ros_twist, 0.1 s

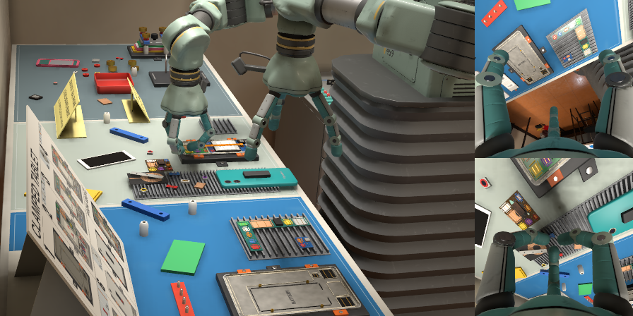R 517 -93 58, -1 0 -100, -46 89 0, 15, tips 0 -16 132, 13 7 132, -13 8 132. L 409 263 221, 0 0 -100, 0 -100 0, 142, tips 0 82 147, 71 -41 147, -71 -41 147. Base. Camera 786 1410 696, -23 -89 -39, -97 22 6

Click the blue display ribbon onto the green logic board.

right_twist: {linear: {x: 0.028, y: 0.028, z: -0.004}, angular: {x: 0.00, y: 0.00, z: 0.00}}
right_gripper: {position: 0.016}
right_thumb: {thumb_x: 0.000, thumb_y: 0.000, thumb_z: 0.000}
right_index: {index_x: 0.000, index_y: 0.000, index_z: 0.000}
right_middle: {middle_x: 0.000, middle_y: 0.000, middle_z: 0.000}
left_twist: {linear: {x: 0.000, y: 0.000, z: 0.000}, angular: {x: 0.00, y: 0.00, z: 0.00}}
left_gripper: {position: 0.142}
left_thumb: {thumb_x: 0.000, thumb_y: 0.000, thumb_z: 0.000}
left_index: {index_x: 0.000, index_y: 0.000, index_z: 0.000}
left_middle: {middle_x: 0.000, middle_y: 0.000, middle_z: 0.000}
cmd_vel: {linear: {x: 0.000, y: 0.000}, angular: {z: 0.00}}
